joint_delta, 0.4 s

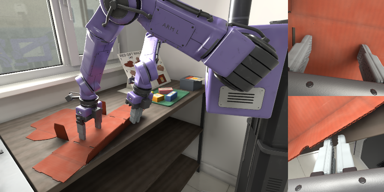R joints 108 -2 68 102 -69 -84 -21, 393 91 57, 29 -4 -96, -49 -86 -11, 10. L joints 125 7 20 90 -26 -39 -144, 565 157 17, 15 -2 -99, -16 -99 0, 80. Torso joints 716. Base. Camera 155 660 382, 30 -89 -35, -95 -31 -4

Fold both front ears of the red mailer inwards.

R571590436661472584918504 L484498498492495508495501 B500500500
